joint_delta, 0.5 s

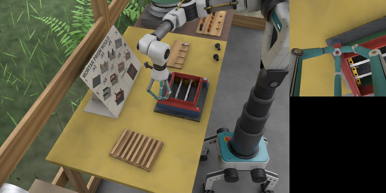R joints 73 14 -79 77 -108 93 39, 535 59 89, 0 0 -100, -93 -36 0, 17, tips 0 -16 199, 12 7 199, -12 7 199. Torso joints 449. Base. Camera 536 1020 1166, 5 -67 -74, -100 -3 -4

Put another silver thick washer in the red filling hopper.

R491500495496494490498485t500506498i494495498m507495497 B500500500
